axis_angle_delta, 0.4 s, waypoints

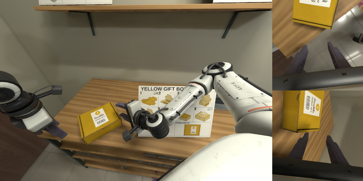R 470 -121 979, 85 21 -49, 49 3 87, 52. L 479 151 1000, 17 1 -98, -90 -40 -16, 60. Base. Head -29 39. Camera 145 -41 1375, 68 -37 -63, -48 -88 0

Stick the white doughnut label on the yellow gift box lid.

right position: 2.1 2.0 6.7; rotation: 0.24 -0.97 0.00 14.1; gripper: 6.6
left position: 0.0 0.0 0.0; rotation: 0.45 0.19 -0.88 0.2
base: 0.0 0.0 0.0
